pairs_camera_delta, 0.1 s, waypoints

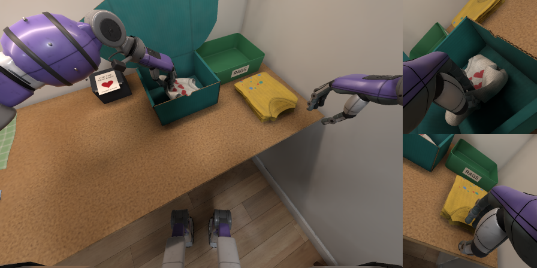R 317 -56 359, 0 46 89, -33 -84 44, 34, tips 15 23 124, 21 71 125, 4 72 125, -13 72 122. L -132 -182 505, -6 41 91, -94 29 -19, 0, tips 17 -42 122, 21 -57 125, 4 -57 125, -13 -52 122. Base. Head 0 62. Camera 444, 0 -47 -88

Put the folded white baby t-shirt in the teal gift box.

R: rotation rx=-0.1 ry=-0.3 rz=-0.6 grip=+1 thumb thumb_x=+0 thumb_y=+0 thumb_z=+0 index index_x=+0 index_y=+0 index_z=+0 middle middle_x=+0 middle_y=+0 middle_z=+0 ring ring_x=+0 ring_y=+0 ring_z=+0 | L: position x=-12 y=+11 z=+11 rotation rx=-2.7 ry=-8.3 rz=+3.4 thumb thumb_x=+0 thumb_y=-9 thumb_z=-4 index index_x=-1 index_y=+8 index_z=-3 middle middle_x=+0 middle_y=+2 middle_z=-2 ring ring_x=+0 ring_y=+0 ring_z=+0 | base forward=+0 left=+0 turn_left=+0.0 | head pan=+0.7 tilt=-0.5
